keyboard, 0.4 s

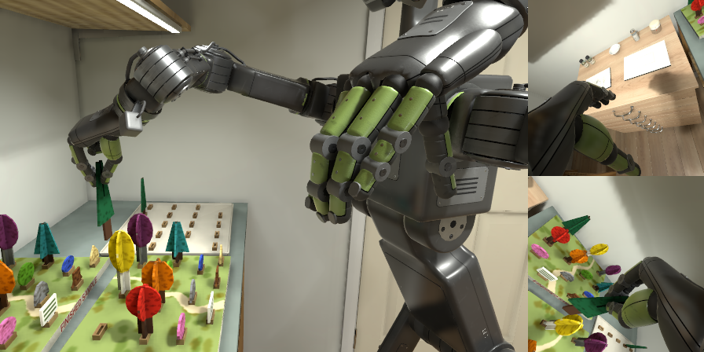R -273 162 625, -13 90 41, -99 -13 -4, 0, tips 15 41 123, 23 53 126, 6 53 124, -10 42 56, -22 42 51. L 97 78 282, 0 100 0, 93 0 37, 96, tips 15 12 123, 21 -106 124, 4 -106 125, -13 -107 122, -28 -104 102. Base. Camera 1282, 1 24 97, 100 -2 0

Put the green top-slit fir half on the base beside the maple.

R> d4 f70 s51 e1
